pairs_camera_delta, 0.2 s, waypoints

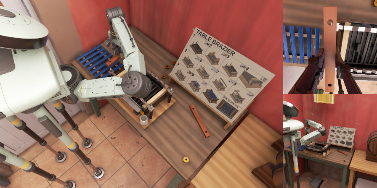R -121 -226 1107, 0 54 84, 74 57 -36, 23. Base. Camera 1022, 0 -54 -84

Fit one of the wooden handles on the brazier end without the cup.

position x=+1 y=+20 z=+10 rotation rx=+0.0 ry=+1.9 rz=+3.8 grip=-8 | base forward=+0 left=+0 turn_left=+0.0
